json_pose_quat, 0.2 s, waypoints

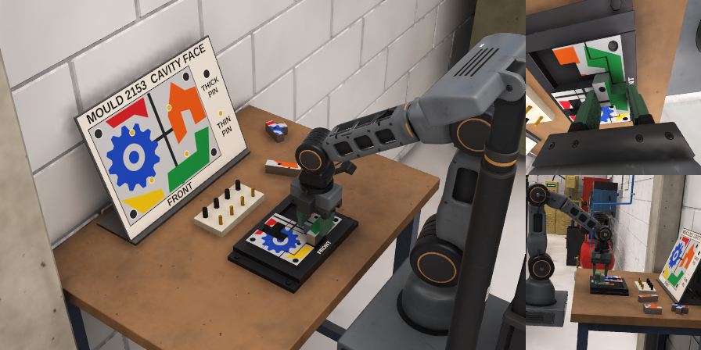R 329 53 72, 0 1 -100, -100 -1 0, 43. Base. Camera -335 1098 1165, 48 -63 -62, -80 -60 -2
{"arm": {"position": [0.329, 0.053, 0.072], "rotation": [0.001, -0.711, 0.703, 0.003], "gripper": 0.043}, "base": [0.000, 0.000, 0.000]}

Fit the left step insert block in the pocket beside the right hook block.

{"arm": {"position": [0.331, 0.053, 0.058], "rotation": [0.001, -0.713, 0.701, 0.005], "gripper": 0.032}}
